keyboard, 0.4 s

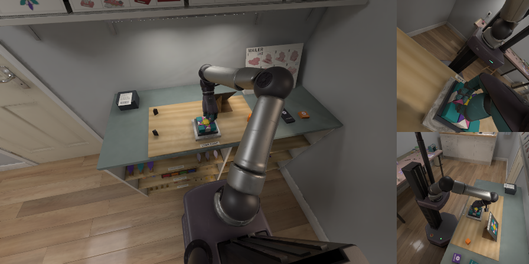R 73 573 505, -3 100 3, 21 3 -98, 4, tips 16 36 124, 24 54 125, 7 56 126, -10 43 56, -22 42 51. Base. Head -12 54. Camera 1487, 0 81 58, 100 0 0

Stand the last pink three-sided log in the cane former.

> z20 thumb -1 -18 2 index 1 16 1 middle 0 17 2 ring 0 -1 2
